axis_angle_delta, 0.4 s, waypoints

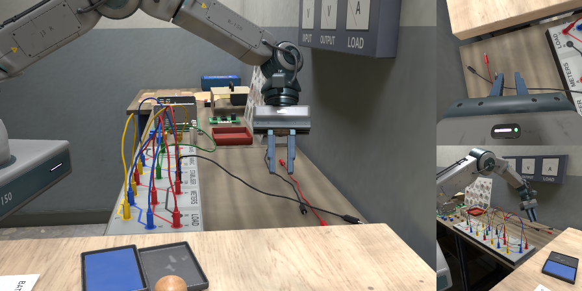R 703 8 90, 2 -52 -85, -100 -3 0, 23. Base. Camera 695 -800 354, -13 96 -26, 99 14 -1

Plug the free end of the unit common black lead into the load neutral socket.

position: 7.8 -2.3 -2.5; rotation: -0.35 -0.12 0.93 34.4
base: 0.0 0.0 0.0
